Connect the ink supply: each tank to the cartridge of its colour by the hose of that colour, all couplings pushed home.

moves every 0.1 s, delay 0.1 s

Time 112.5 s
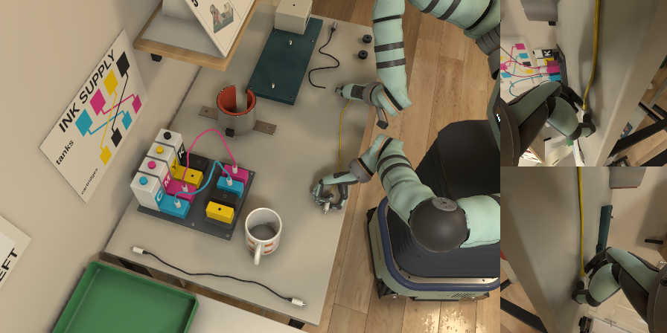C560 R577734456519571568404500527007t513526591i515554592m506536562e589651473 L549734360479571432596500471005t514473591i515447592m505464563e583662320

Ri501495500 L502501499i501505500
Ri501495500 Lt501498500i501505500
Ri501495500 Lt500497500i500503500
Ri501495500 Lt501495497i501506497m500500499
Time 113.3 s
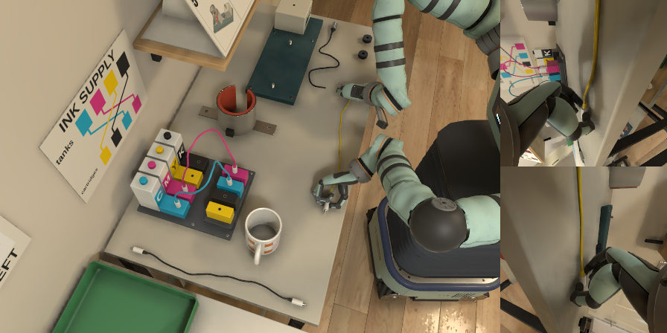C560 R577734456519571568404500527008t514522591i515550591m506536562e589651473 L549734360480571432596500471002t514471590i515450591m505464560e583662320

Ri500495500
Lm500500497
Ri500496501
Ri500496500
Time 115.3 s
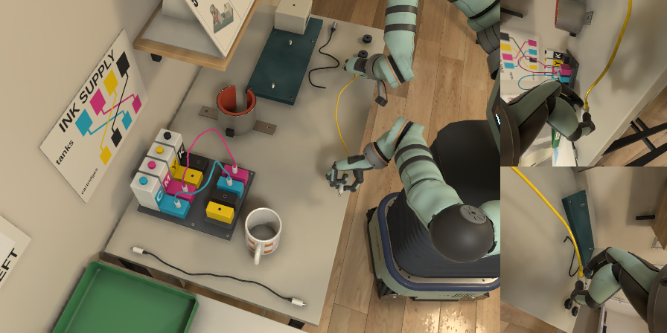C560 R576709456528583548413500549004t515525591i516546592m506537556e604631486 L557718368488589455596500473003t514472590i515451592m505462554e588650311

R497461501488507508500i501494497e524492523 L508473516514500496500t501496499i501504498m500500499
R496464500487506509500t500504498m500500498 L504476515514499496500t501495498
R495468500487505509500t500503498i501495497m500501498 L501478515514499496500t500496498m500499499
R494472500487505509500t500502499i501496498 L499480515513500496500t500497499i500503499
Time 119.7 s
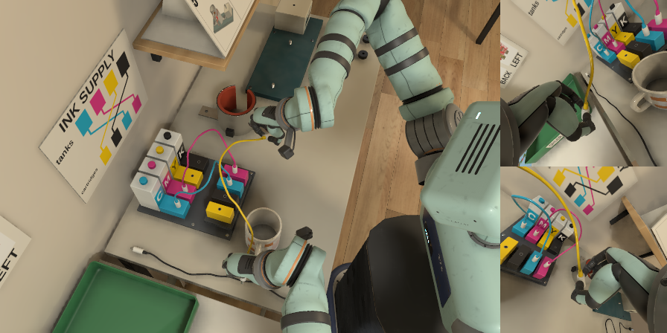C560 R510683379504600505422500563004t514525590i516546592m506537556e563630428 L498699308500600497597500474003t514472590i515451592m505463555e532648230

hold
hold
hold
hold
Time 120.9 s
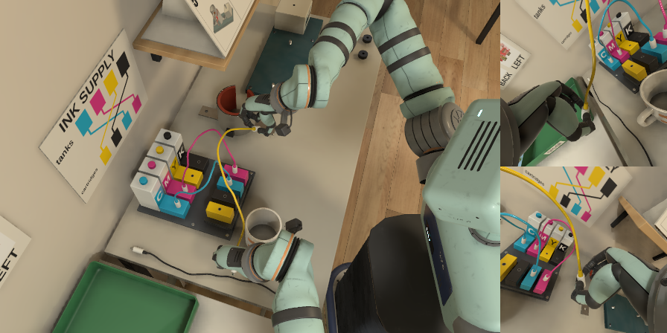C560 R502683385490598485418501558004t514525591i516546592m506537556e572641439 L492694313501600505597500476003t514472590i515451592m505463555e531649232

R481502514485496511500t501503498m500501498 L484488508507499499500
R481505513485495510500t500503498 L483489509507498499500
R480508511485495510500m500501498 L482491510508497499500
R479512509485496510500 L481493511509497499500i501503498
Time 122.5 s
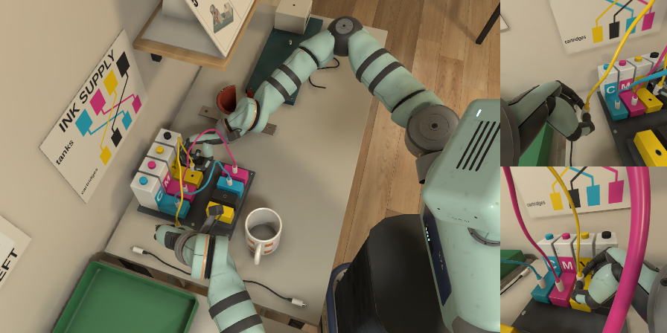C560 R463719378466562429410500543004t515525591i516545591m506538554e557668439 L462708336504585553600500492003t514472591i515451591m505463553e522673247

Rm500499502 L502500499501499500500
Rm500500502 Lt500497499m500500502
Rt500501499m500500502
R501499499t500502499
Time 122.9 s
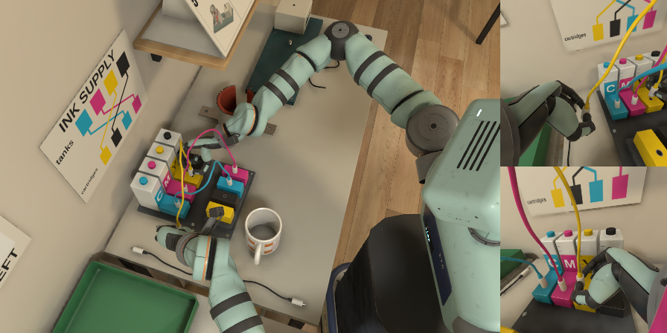C560 R463719377466561429410500544004t514524591i516545591m506537556e556669439 L462709336504584554600500493003t514472591i516452591m505463555e522674246

Ri501497498e496498497
Rm500500499
hold
hold
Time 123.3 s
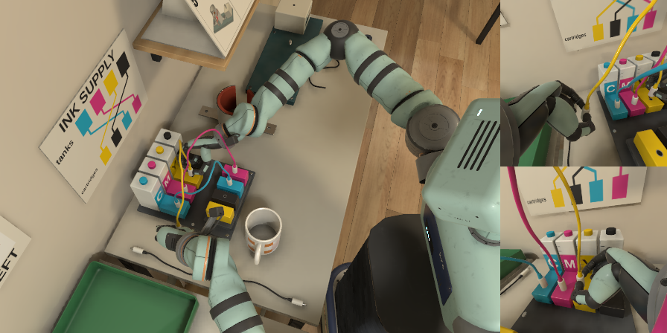C560 R463720377466561429410500544004t514525591i516545591m506537556e556668439 L462709336504584553600500493003t514472591i516451591m505463555e522674246

hold
R501497499m500500501
Rt500501499
hold
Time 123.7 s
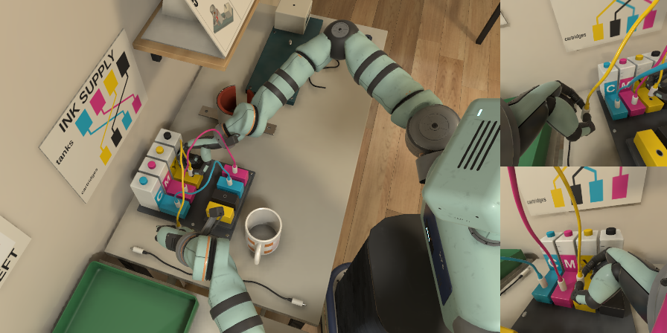C560 R463719377466561429410500544004t514525591i516545591m506537556e556668439 L462709336504584553600500493003t514472591i516451591m505463555e522674246

hold
R502499502 L501498499
R503500505
R502500504
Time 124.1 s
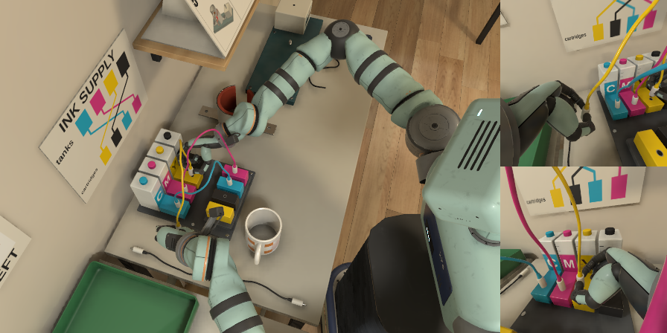C560 R463720378466561429410500544004t514524591i516545591m506537557e557668439 L462709336504584553600500493003t514472591i516451591m505463555e522674246

R501501501
R501502499
R501502498 Lt501496498i500503499
R501502499
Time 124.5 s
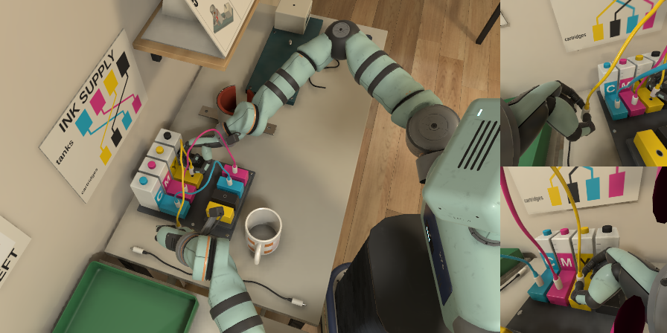C560 R463721379466561429410500544004t514524591i516545591m506537557e557669439 L462709336504584553600500493003t514472591i516451591m505463555e522674246

R502502499
R502501499
R501500499
hold
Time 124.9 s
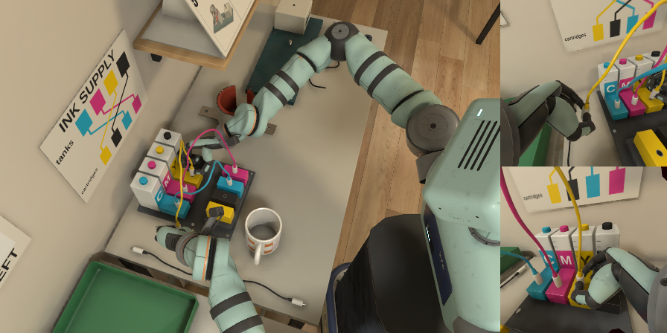C560 R463722379466561429410500544004t514524591i516545591m506537557e557670439 L462709336504584553600500493003t514472590i515451591m505463555e522674246

hold
Rt500502499m500500499
hold
Rt500503498i500495497
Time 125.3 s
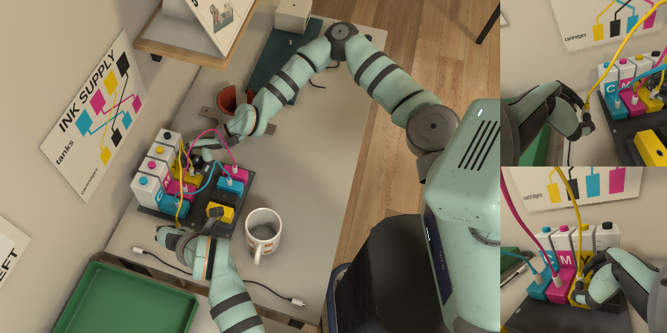C560 R463722379466561429410500544004t515525591i516546591m506537556e557670439 L462709336504584553600500493003t514472590i515451591m505463555e522674247

R500499498t500506497i501492496
R500499497t501508496i502491494m500501498
R500501497t500510495i502489493
R500502498t501512494i503487492
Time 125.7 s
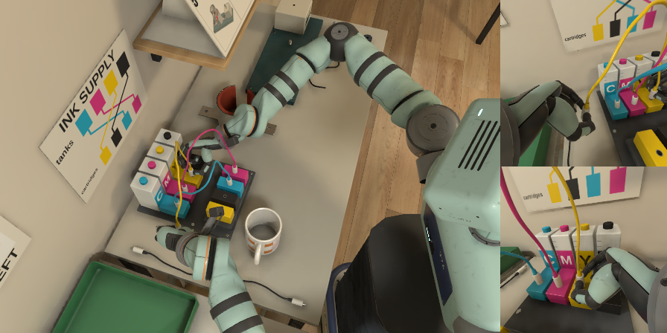C560 R463723378466561429410500544004t515525591i516546591m506538554e556670439 L462709336504584553600500493003t514472590i515451591m505463555e522674247

R501503499t500514492i503485490m500500499
R501504498t500516491i503484488m500500499 L501498499
R501505498t501518490i504483487
R501506499i504482487
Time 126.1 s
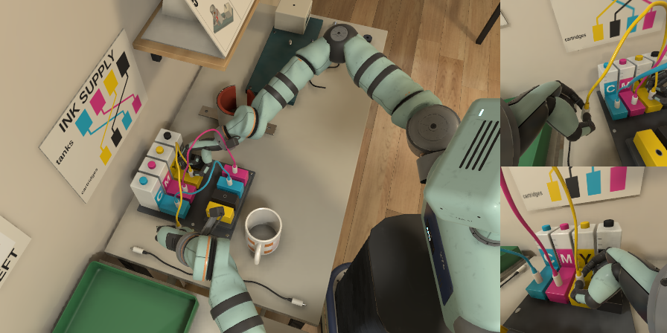C560 R463724378465561429410500544004t516525591i516546591m506538553e556671439 L462709336504584553600500493003t514472590i515451591m505463555e522674247

R500507498
R500505498t500518489
R501505498
hold
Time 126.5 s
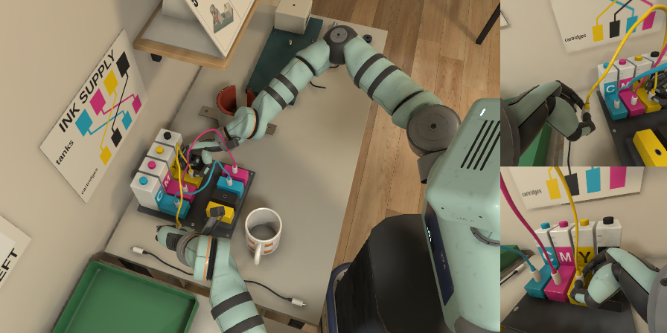C560 R463725378465561429410500544004t516525591i516545591m506538553e556672439 L462709336504584553600500493003t514472590i515451591m505463555e522674247

hold
hold
R501501499t499513494i502488492
R501497499t500503499i501497499
R501497499t500499500i500501500
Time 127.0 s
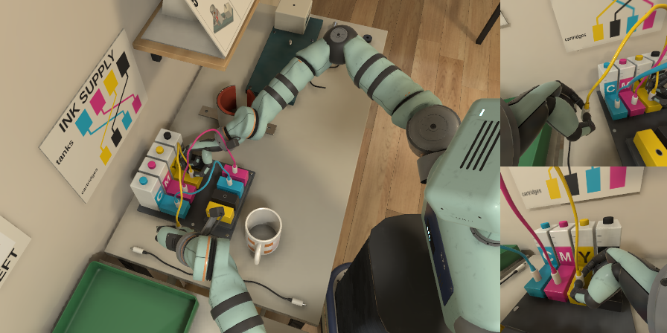C560 R463725379466561429410500544004t516525591i516545591m506538553e556672439 L462709336504584553600500493003t514472590i515451592m505463555e522674247

R501496500t500498500
R503493503t500498500i499503500
R506490508t500497499i499503500
R509486514t499494499i499509500m500499502
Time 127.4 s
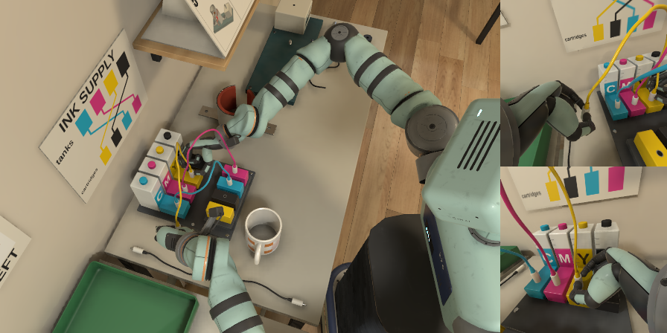C560 R464722381465561429410500544008t516523591i516548591m506538553e558670440 L462709336504584553600500493003t514472590i515451592m505463555e522674246

R512481520t499499499i499506500m500500505
R515474527t498496500i499510500m500500505
R516472529t497492500i498512500m500500505 L502497498
R511480520502499499500t498487503i498516502m500500504 L507488497501501500500
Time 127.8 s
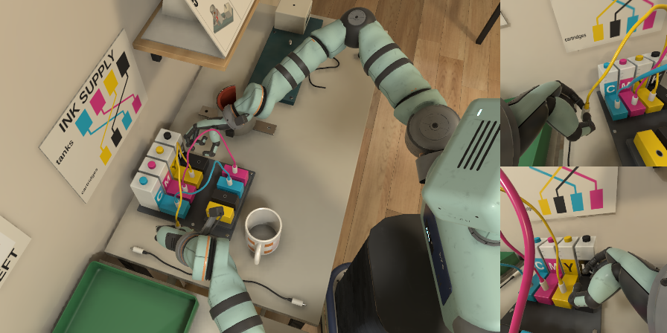C560 R470711393465562429410500544022t514515591i514561591m506537559e568660444 L462708336504584554600500492003t514472590i515451592m505463555e522674246

R505490509505499498500t498485509i498517508m500499504 L512479496503502500500
R501497503506499497500t499485512i499516512 L520473496505503500500
R501501500506499497500i500510510e492488493 L529471499506503499500t500496499
R504499500504500498500 L537478504506503499500i501504498e504491486
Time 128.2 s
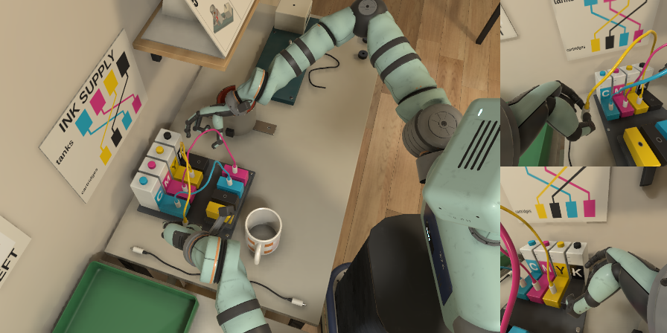C560 R471711395469568433409500542046t512499602i512580603m506536562e569654443 L470698335506581559599501489003t514472590i515451592m505463555e524669240

R508495501503502498500i500501501 L541488511507503499500t500495498i501505497m500500499e503497490
R514488500502505499500 L537501519508504498500t500494498i501506497
R519483499501506500500 L529514524507504498500m500500498
R522479497499506501500 L516524526506503499500
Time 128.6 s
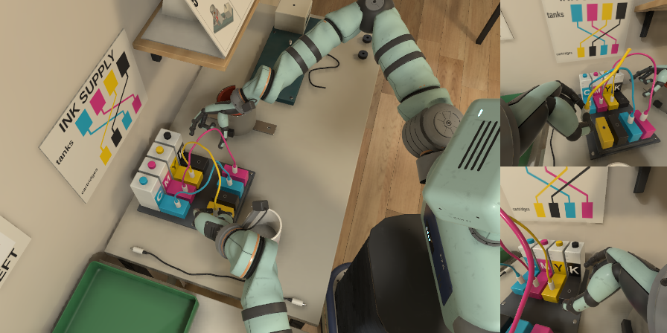C560 R476707396466570437412500548048t512498603i512581604m506536562e574652444 L486698344510574566599500484003t514472591i515451592m505463554e524672239

R523480495497506502500 L503529525505503499500t501497499i501503498
R519486494496504502500 L495527519504502499500m500500501
R514492494495502502500 L493522513502501500500i501504498
R509499496496501502500 L493516507501501500500t500496498
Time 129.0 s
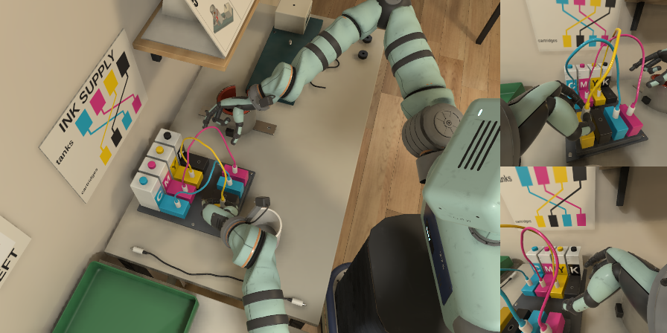C560 R484701394459565436416500554048t512498603i512581604m506536562e583652447 L485710353514570570598500481003t514472591i516451591m505463554e523682246

R505502498497501502500 L495510504t500495498i500505498
R502502498 Lt500497499i500503499
L500499499
Lm500500501
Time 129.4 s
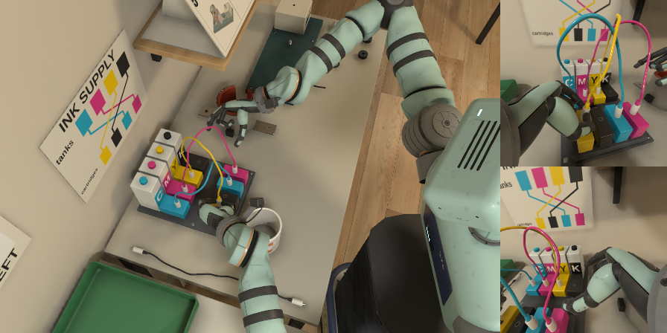C560 R485702393457563435416500555048t512498603i512581604m506536562e583653447 L483713354514570570598500480003t514472591i515451592m505463554e523684248

hold
Lm500500502
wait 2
L501500499
L501500499501500500500
L501500499
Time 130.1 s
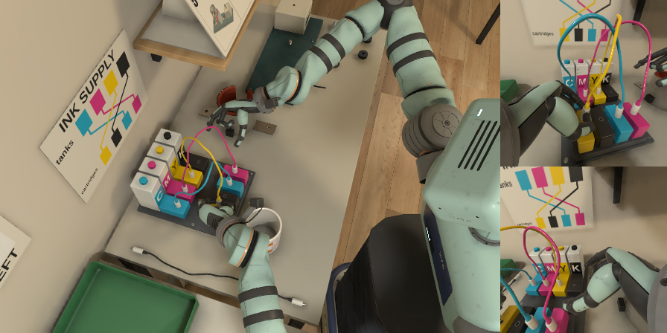C560 R485702393457563435416500555048t512498603i512581604m506536562e583653447 L483713354514570570598500481003t514472591i515451592m505463556e523685248

L501500499
L501501499
L501502499
L501502499
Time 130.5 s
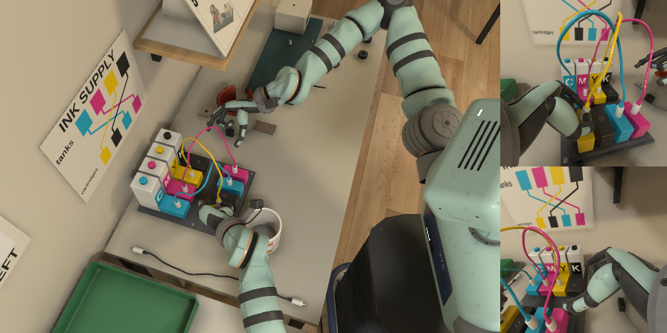C560 R485702393457563435416500555048t512498603i512581604m506536562e583653447 L483714354514569571598500481003t514472591i515451592m505463556e523686248

L502502499
L501502499
R501498499 L501501498
hold
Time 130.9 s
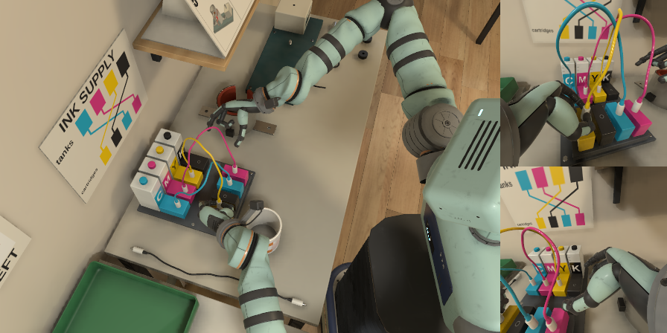C560 R485702393457563435416500555048t512498603i512581604m506536562e583653447 L483715354514569571598500480003t515472591i515451592m505463556e523686247

Lt500496498i501504498
Lt500495498i501505498m500500498
Li501505497
Lt500493497i501506497m500500498
L501499498m500500498
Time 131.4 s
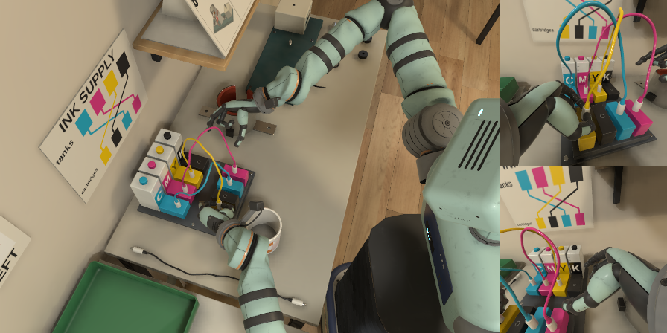C560 R485702393457563435416500555048t512498603i512581604m506536562e583653447 L483715354514569571598500481003t515472591i515451591m505463554e523686247

L501500496
L500500496
L500500496t500491496i501508496
L501502497t501485492i503513492m500500501
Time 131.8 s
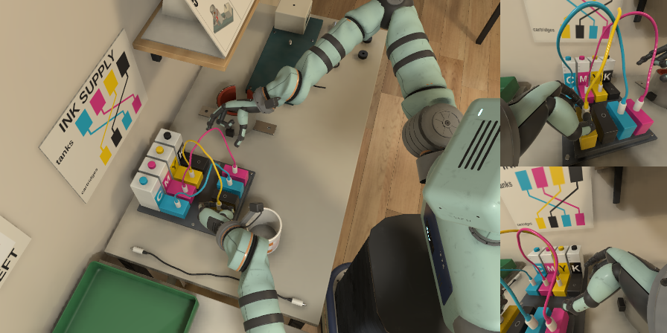C560 R485702393457563435416500555048t512498603i512581604m506536562e583653447 L483716353514569571598500480003t515472591i515451591m506463553e523687246

L501504499t502481488i504517488
L501505500t502480488
L501506500i504518488m500500499
L501507500
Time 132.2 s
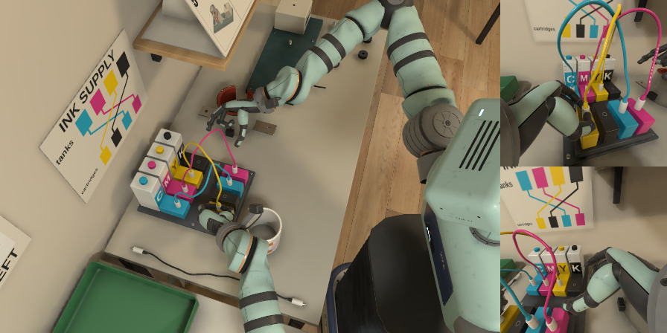C560 R485702393457563435416500555048t512498603i512581604m506536562e583653447 L483717353514569571598500480002t515472591i515451591m505463554e524688247

L501507500
hold
hold
hold
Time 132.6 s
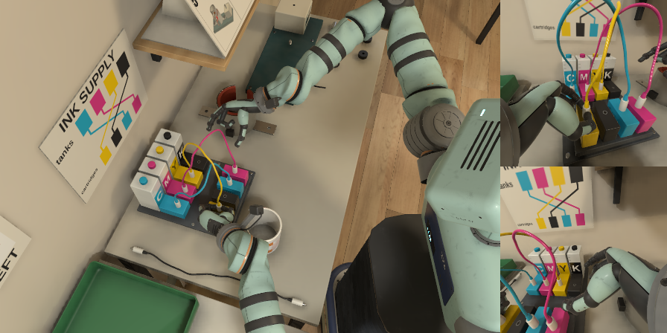C560 R485702393457563435416500555048t512498603i512581604m506536562e583653447 L483717353514569571598501480002t516472591i516451591m506463553e524688247

L501502499t500489495i502510495
L500499499t499500500i500501500e499495500
L500498499t499501500i499499500e499495501
L501497498t499502500i498498500
L501494495t500502500i499497500
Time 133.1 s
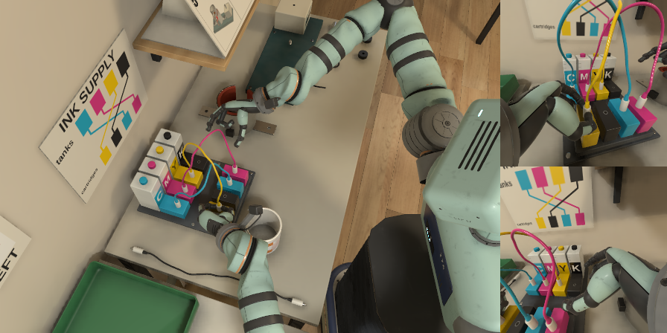C560 R485702393457563435416500555048t512498603i512581604m506536562e583653447 L483717353514569571598500481004t516473591i516451591m506463553e523687246

L499490491t500503500i500497500
L498483484t499505500i499494500m500501504
L497478478t499501500i500497500m500501506
L496471471t498505500i499493500m500501507
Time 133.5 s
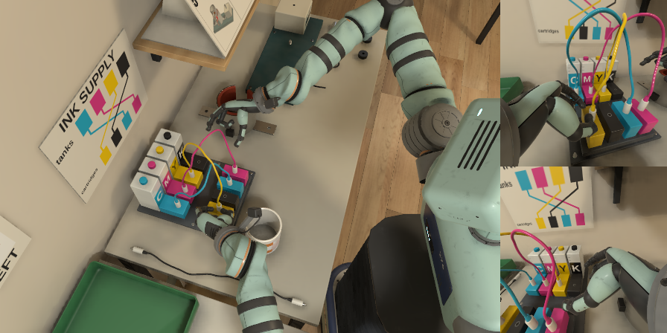C560 R485702393457563435416500555048t512498603i512581604m506536562e583653447 L481712348514569571598500481010t516477591i515446591m506463554e524682240

R501496499t500502498i500497497 L496468469t498509500i499489500m500500505
R502484499503501499500t500506494i500491490 L498478479498499500500t497513501i498484501m500500504
R503471498506502496500t501512488i501488488 L499491491496498501500t498514506i498482508
R507461492509503493500t500511489i501490491 L499497496493498501500t499515511i499483513
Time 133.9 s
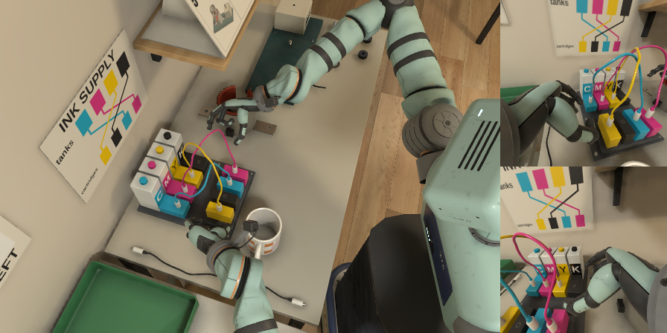C560 R485698394458565437417500556040t513502600i512573598m506536562e584651447 L480702337513571570598500482026t513487592i514433592m506464561e526675234

R513457484512503492500t500510493i501490496 L498499496489499502500t500513511
R519464475513499491500t500509497i501491499 L496502495486502503500
R521475468512495491500t501506499i501495500 L494505495484505503500
R520485464511492493500i501495499 L492506495484507503500i500501500
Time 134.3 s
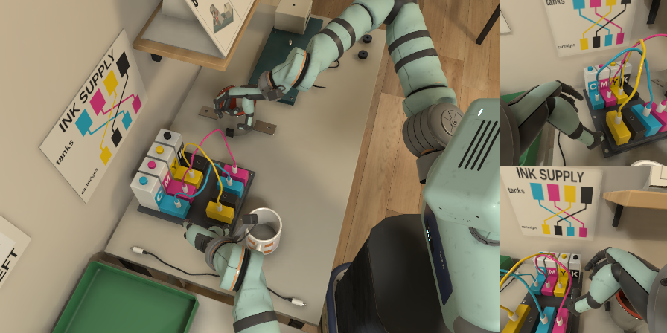C560 R491682386466580450417500556021t513515591i514561592m506536562e581647444 L478704335511582556598500481048t513502603i513419605m506464562e524669238

R518492463510489494500i500497500 L491507495484509504500
R516495462509488495500 L491507495485510505500
R515496462508487496500t500502500e478485485 L491506495486510505500
R514497462507486497500t500500499i500499500e479484483 L491506495486511505500
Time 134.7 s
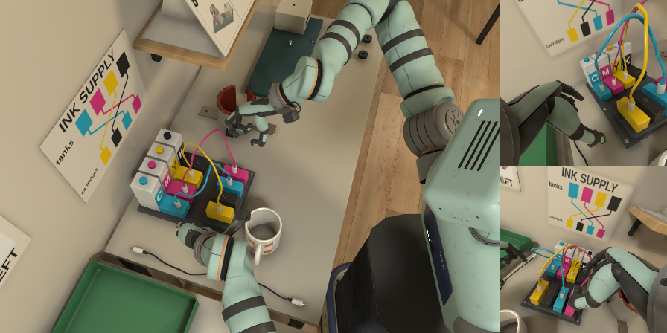C560 R499680370481589459409500542017t514517591i514558592m506536562e572641439 L473708333511594533594500467048t513502604i513420604m506464562e523667244

R513498462507485498500t500504499i501496498m500500499 L490506495487511506500
R512499463506485498500t500501500i500499500m499500500 L489505496488511507500
R511499463506485498500t500503500i500497499m500500499 L488505496488511507500
R510499464506485499500i499502501m500500501 L488505496488512508500
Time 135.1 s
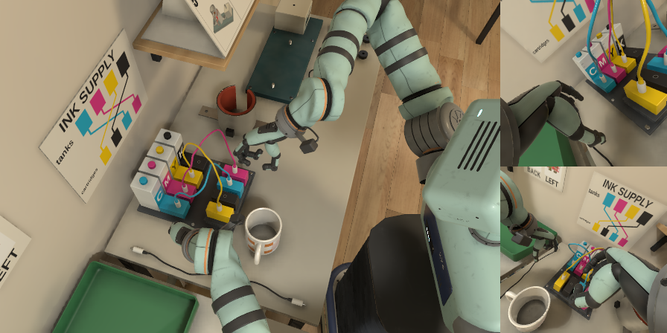C560 R505680354493594466402500521013t514520590i515556591m505536562e562635431 L468711330507599512587500451048t513502604i513420604m506464562e522667249

R509499465505485499500t500501500 L488505496489512508500
R509500465504485499500 L488505496489512508500
R508502466504485500500i500501500 L487505497490512509500
R508503468503485501500 L486504497491512510500
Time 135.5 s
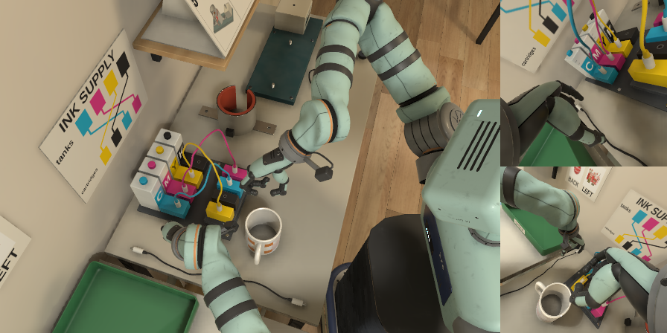C560 R509681339501596473400500497013t514521590i514557592m505536563e553632421 L461714328495600494576500435048t513502604i513420604m506464562e521669254

R508504469503484501500 L487504498491512510500
R507506471503484501500 L486503498491512510500
R507508472502485500500 L485503499491513511500t500499498i500502497
R507511473501486500500e484505484 L485503499492512512500t500494494i500508490
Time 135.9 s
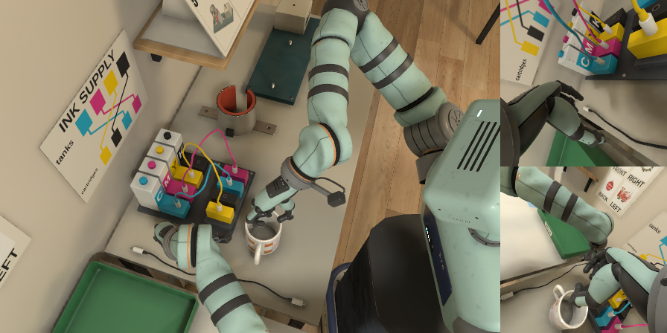C560 R512684326506598479404500474013t514521590i514557592m505536563e545632413 L454717327478596482562500422048t513502604i513420604m506464562e521671258

R507514475500486501500 L485503500493512512500t500489487i500511487
R508518478500486501500 L484503501493512512500t500489488i500510490
R508522480499487500500 L483503502494512512500t500490492i501510495
R509530483497488498500 L482503504494511513500t500491497i501510499
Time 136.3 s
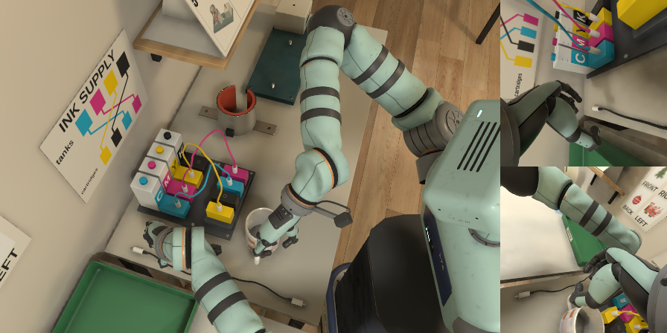C560 R515692315510598482412500453013t514521590i514557592m505536563e539637407 L445718328458588478546500411030t513490592i513432592m506464562e521675261

R510539485495490497500 L482503505494510514500t500495499i500505500
R510544490494493497500 L484503506495511513500t500496500i500505500
R510545495492495495500 L487504506497511511500i500503500
R508540499492496494500 L491503504498510509500
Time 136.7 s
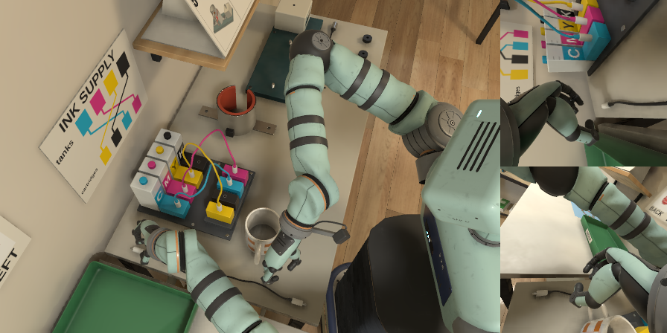C560 R519710309517596477419500441013t514521590i514557592m505536563e531653406 L436720330438576480530500405019t513483590i514440591m506464562e522679266

R505532501492497495500 L496503502499509506500t501498500i500501500
R503520501494498496500 L500502501500507504500t501500500i500501500
R502511500496499497500 L501500500500505502500t501496499i501505499m500500499
R501505499 L502499499t500498500i500501500m500500501
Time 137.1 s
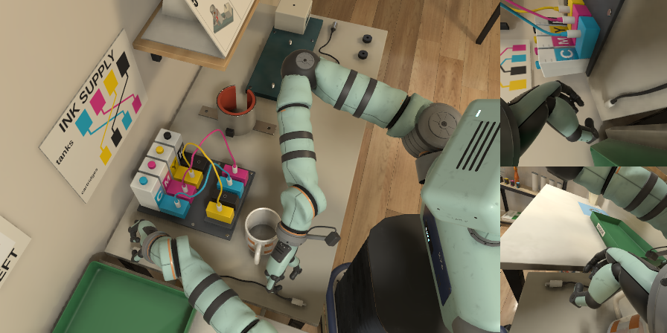C560 R521722309526591468422500438013t514521590i514557592m505536563e531665410 L433722332430571487518500402016t514482591i514443591m506464562e522682267

Lt500496499i500503499m500499500
Lt500499500i500497500m500500501
hold
hold
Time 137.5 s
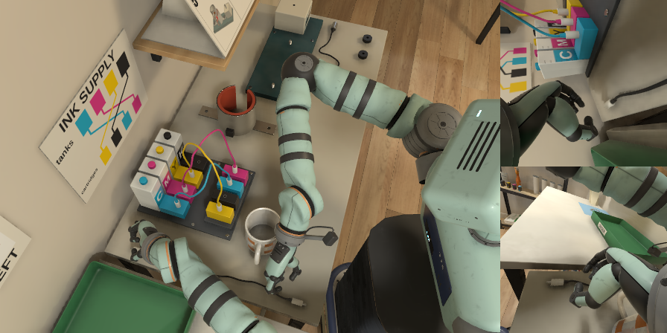C560 R521723309526591467422500438013t514521590i514557592m505536563e531665410 L433722332430571488517500401012t514478590i515444591m506464562e522682267

hold
L504498499
hold
hold
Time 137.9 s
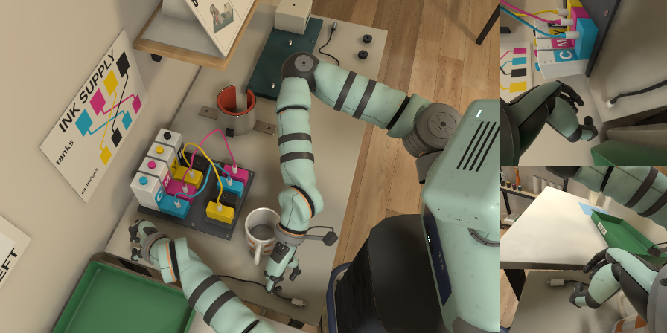C560 R521723309526591467422500438013t514521590i514557592m505536563e531665410 L433722332430571488517500401013t514479590i515442591m506464563e522682267

L503498499
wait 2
R505504495 L503507499500501500500
R509510490 L503515500500502500500
R510512489 L502518500
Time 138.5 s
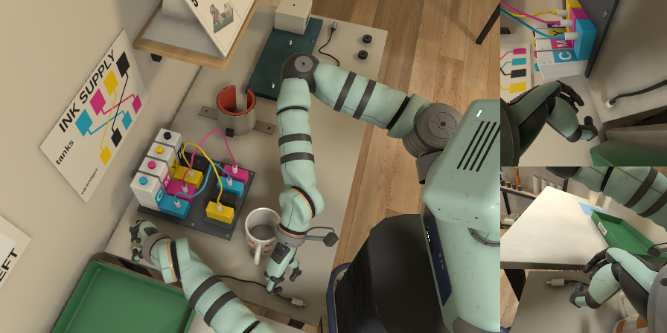C560 R522725308526591467422500438013t514521590i514557592m505536563e530668408 L434725332430571489516500401013t514479590i515442591m506464563e522684267

R509511489 L502516500500501501500
R510511489499501500500 L503509499
R510512489 L503502499
R506511494 L503503499
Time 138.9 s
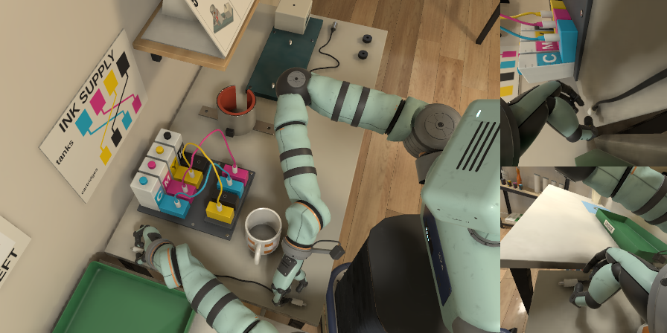C560 R526731303526590466421500439013t514521590i514557592m505536563e527675404 L433731332430570490514500401013t514479590i515442591m506464563e523687269

R502510498 L503507499
R502508499 L503507499
R501505500 L503504499
R501502500 L503501499
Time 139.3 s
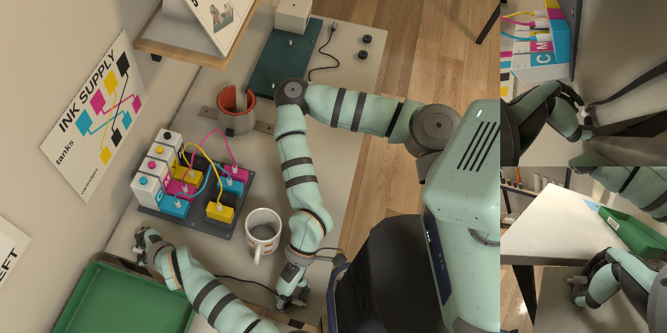C560 R527735302526590466421500439013t514521590i514557592m505536563e528679403 L433734332430570490514500401013t514479590i515442591m506464563e524689270

Li499500501
hold
Rt500502500i500497500 Lt501498501i500502501
R500500500t501504500i501495500 L503500499t501496501i500505501
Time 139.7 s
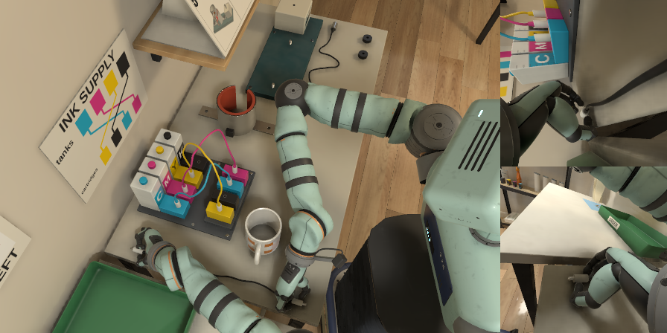C560 R527736302526590466421500439013t514521590i514557591m505536563e528679403 L433734332430570490514500401013t513479590i514442591m506464563e524689270

L503501499
Rt500504500i500495500 Lt501496500i501505500
R500500499i500495500 Li501506500
Ri500499500
